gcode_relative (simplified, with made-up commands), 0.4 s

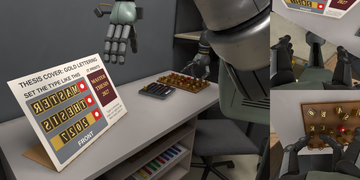R 226 -596 920, 6 -2 -100, 95 -32 6, 23, tips 0 -22 145, 23 102 129, 0 19 146, -23 103 129. L 408 51 1179, 0 0 -100, 0 -100 0, 126, tips 0 76 145, 23 -74 147, 0 -74 147, -23 -74 147. Base. Camera 147 613 1316, 35 -85 -39, -92 -38 1

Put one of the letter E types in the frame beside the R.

T1 G91 G1 X-16.2 Y-12.8 Z-12.0 A-0.2 B0.2 C-11.2 S23.4
